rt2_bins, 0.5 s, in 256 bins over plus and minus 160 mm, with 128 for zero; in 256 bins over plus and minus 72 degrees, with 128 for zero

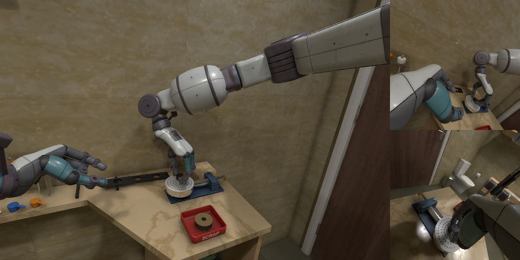R 625 -171 88, 0 0 -100, -97 -25 0, 18, tips 22 40 152, 33 79 154, 8 79 153. L 577 91 194, -13 -86 -50, -98 18 -4, 29, tips 22 -24 153, 22 -92 155, 8 -54 93. Base. Camera 98 157 476, 76 -56 -33, -57 -82 6

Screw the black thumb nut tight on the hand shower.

0 128 126 127 128 127 26 248 128 129 128 128 126 127 128 127 128 128 128 128 128 128 128 193 128 128 128 128 128 128 128 128 128 128 128 128
